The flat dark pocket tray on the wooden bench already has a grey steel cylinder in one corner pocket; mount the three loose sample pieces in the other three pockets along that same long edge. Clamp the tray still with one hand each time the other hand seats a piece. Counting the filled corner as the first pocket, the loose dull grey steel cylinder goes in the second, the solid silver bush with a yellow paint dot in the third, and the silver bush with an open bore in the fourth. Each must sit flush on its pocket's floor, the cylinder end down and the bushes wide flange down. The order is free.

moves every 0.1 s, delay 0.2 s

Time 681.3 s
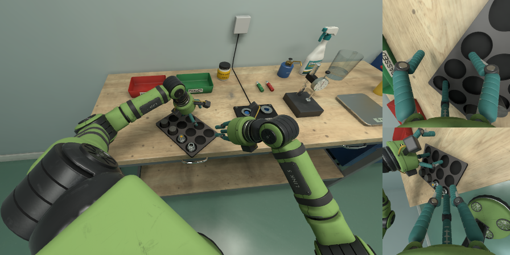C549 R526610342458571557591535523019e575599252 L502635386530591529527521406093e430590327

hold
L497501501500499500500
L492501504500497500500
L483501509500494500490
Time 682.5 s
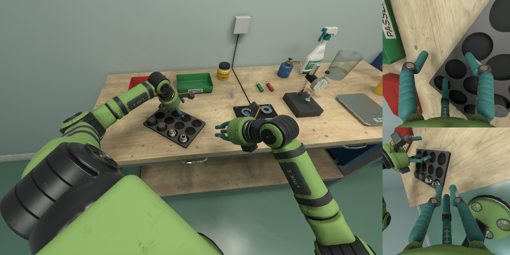C549 R526610342458571557591535523019e575599252 L482634398522591536550521416081e423587326

L451502524500483500500
L460502519500487500500
L469502515500490500500
L478502510500493500500
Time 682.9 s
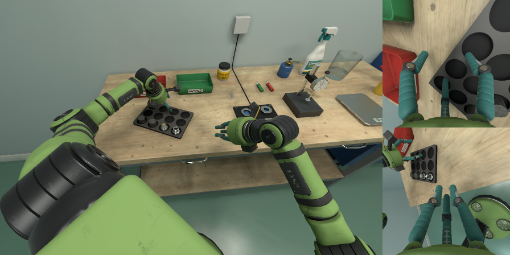C549 R526610342458571557591535523019e575599252 L464634407514591540567521429081e419583325

hold
hold
hold
hold
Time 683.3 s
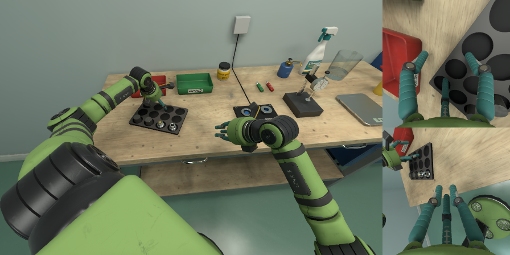C549 R526610342458571557591535523019e575599252 L459634409512591541571521433081e419582325

L499501501
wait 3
L500501501500500500514
L500501501500500500512
hold
hold
